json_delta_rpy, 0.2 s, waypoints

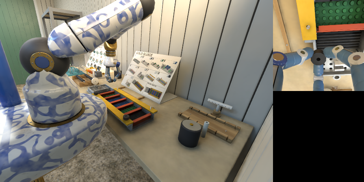R 396 263 105, 0 1 -100, -84 55 1, 20, tips 0 -18 145, 16 9 146, -15 9 146. Base. Camera 28 -426 348, 60 71 -38, 77 -63 4

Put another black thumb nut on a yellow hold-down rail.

{"arm": {"position": {"x": 14.2, "y": -33.3, "z": -0.1}, "rotation": {"roll": -0.5, "pitch": 0.0, "yaw": 15.1}, "grip": 0.03, "thumb": {"thumb_x": 0.0, "thumb_y": 10.7, "thumb_z": -5.2}, "index": {"index_x": -14.7, "index_y": -7.9, "index_z": -8.3}, "middle": {"middle_x": 14.9, "middle_y": -8.2, "middle_z": -8.4}}, "base": {"forward": 0.0, "left": -0.1, "turn_left": 0.0}}
